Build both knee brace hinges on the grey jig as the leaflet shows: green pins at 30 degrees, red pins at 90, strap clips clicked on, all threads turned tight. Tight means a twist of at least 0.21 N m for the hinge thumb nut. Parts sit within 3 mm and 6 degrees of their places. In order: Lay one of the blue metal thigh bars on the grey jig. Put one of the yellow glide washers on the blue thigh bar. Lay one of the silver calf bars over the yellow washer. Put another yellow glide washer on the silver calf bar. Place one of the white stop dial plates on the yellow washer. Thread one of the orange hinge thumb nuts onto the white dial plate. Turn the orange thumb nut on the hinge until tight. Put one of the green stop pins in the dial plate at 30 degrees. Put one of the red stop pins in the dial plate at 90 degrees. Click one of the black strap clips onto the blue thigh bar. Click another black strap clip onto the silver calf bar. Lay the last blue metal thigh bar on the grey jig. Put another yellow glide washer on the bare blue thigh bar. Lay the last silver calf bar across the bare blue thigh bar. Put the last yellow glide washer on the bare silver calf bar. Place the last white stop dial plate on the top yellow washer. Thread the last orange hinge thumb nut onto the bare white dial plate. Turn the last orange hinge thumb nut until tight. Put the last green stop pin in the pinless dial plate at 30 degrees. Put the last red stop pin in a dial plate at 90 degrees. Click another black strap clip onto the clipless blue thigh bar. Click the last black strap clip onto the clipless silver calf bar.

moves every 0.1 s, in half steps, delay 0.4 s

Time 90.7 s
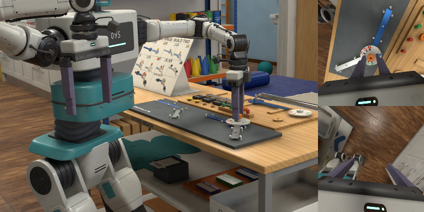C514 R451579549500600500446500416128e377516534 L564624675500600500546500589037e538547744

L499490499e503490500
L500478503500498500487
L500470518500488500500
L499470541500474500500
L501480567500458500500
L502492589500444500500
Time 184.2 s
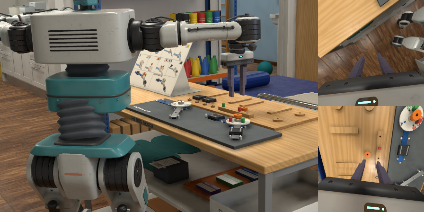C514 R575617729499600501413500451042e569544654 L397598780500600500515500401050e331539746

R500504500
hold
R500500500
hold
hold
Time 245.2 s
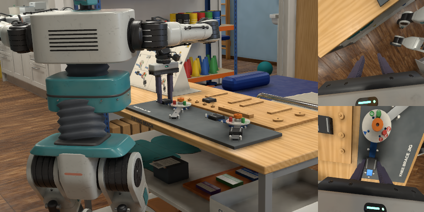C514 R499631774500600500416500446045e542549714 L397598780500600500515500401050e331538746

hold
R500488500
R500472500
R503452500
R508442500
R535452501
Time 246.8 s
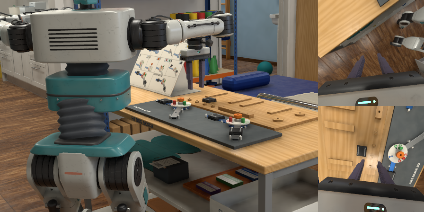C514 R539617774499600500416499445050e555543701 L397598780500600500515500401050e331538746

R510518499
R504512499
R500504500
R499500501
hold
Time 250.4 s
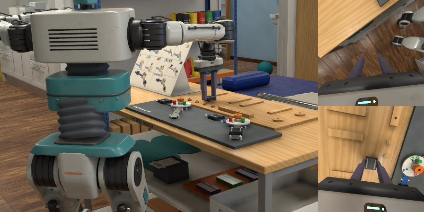C514 R548627774500600500417500445043e556547700 L397598780500600500515500401050e331538746

R435492410499536501500e532486437
R428498398499540501500
R425500395499544501500
R425502393499544501500
R426502394499544501500
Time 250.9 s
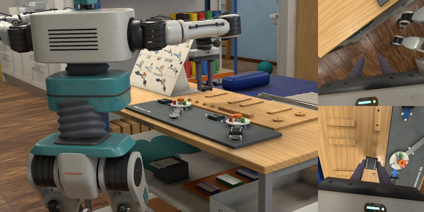C514 R540616762501600500408501461043e562542688 L397598780500600500515500401050e331539746

R429502400497542503500
R434504409497538503500
R450514429499528501500
R466526453499518501500e500504497
R481534476499510501500e500504503
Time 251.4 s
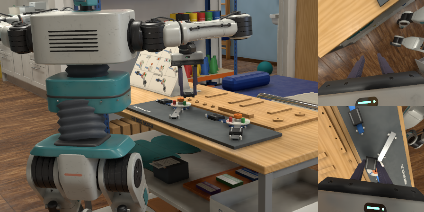C514 R519616733501600501400501501043e567543674 L397598780500600500515500401050e331539746

R495538494
R500532500
R500520500
hold
R500502500
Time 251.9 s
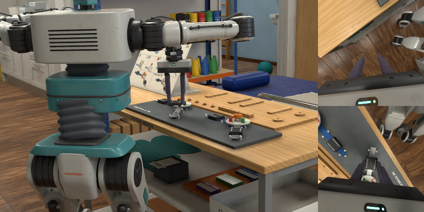C514 R509622719501600500402500520043e568545673 L397598780500600500515500401050e331539746

hold
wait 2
R500504500
R500508503
R500512503
R500514500
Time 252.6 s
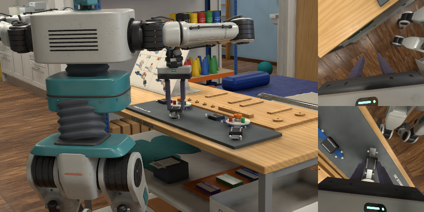C514 R510626719500600500402500520043e567546673 L397598780500600500515500401050e331539746

R500516500
R500518500
R500524500
R500530500
R501530499
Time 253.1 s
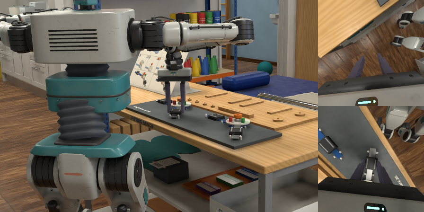C514 R510629719500600500402500520043e567547674 L397598780500600500515500401050e331538746

hold
R501522499
R500514500
R500508500
R500502500
R500500500
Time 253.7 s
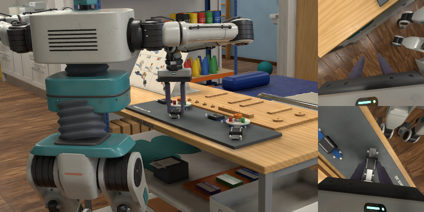C514 R510629719501600500402500520043e567547673 L397598780500600500515500401050e331539746

hold
hold
R500500500500500500510
R500500500500500500507
hold
hold
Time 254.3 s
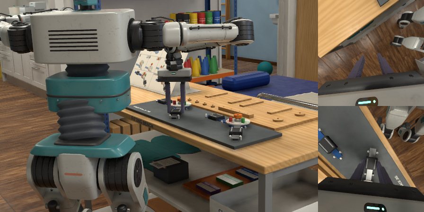C514 R510629719500600500402500520043e567547673 L397598780500600500515500401050e331539746

hold
hold
hold
hold
hold
hold
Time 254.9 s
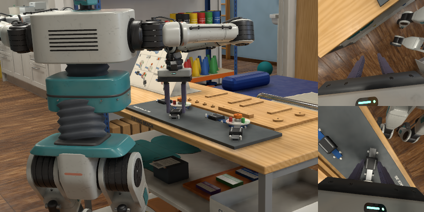C514 R510629719500600500402500520050e567547673 L397598780500600500515500401050e331539746

R500492500
R500478500
R500456500
R499438499
R500422500
R500414500e502464493
R500418500e500466497
R500430500
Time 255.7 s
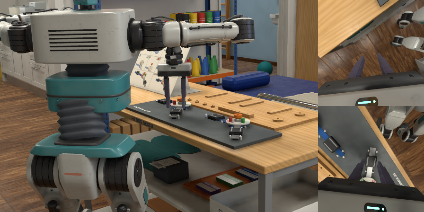C514 R509620719500600500402500520050e568544672 L397598780500600500515500401050e331539746

R500452500
R500472500
R500488500
hold
hold
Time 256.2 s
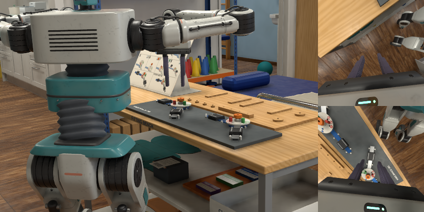C514 R509599719500600500402500520050e567537671 L397598780500600500515500401050e331539746

hold
hold
hold
hold
hold
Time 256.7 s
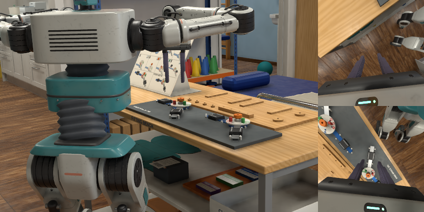C514 R509598719500600500402500520050e567537672 L397598780500600500515500401050e331539746

hold
hold
hold
hold
hold
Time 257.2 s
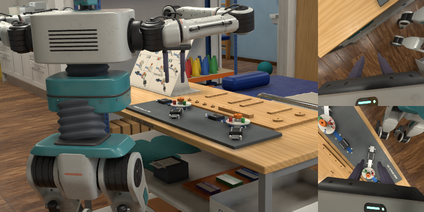C514 R509598719500600500402500520050e567537672 L397598780500600500515500401050e331539746

done
